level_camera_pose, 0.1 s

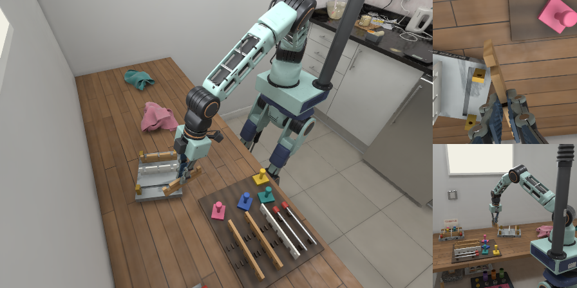R -100 613 436, -26 96 -14, 60 5 -80, 9. Camera 765, 1 72 69, 100 -2 0
R475653359474596486560505420009

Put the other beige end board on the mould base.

R465654364467594489542504410000
